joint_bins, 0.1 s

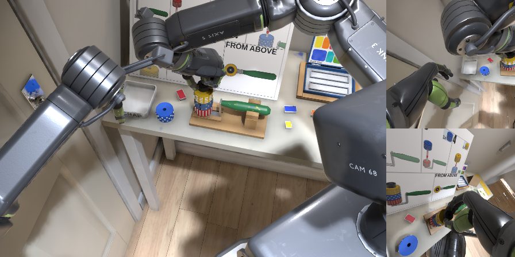R joints 108 -2 -110 71 -77 114 -16, 479 -39 932, 1 -1 -100, -14 -99 1, 19, tips 16 29 124, 24 64 125, 6 64 125, -10 42 56, -22 42 51. L joints 108 52 -84 118 -103 83 -120, 466 170 1028, 1 0 -100, -99 13 -1, 62, tips 15 -8 125, 24 -85 125, 6 -85 125, -10 -40 66, -21 -39 60. Torso joints 333. Base. Camera 39 235 1567, 46 -25 -85, -52 -85 -3

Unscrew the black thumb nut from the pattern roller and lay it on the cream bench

133 135 127 151 112 114 103 11 128 128 128 128 128 128 128 128 128 128 128 128 128 128 128 128 128 128 128 128 128 128 164 128 128 128 128 128 128 128 128 128 128 128 128 128 128 128 128 128 128 128
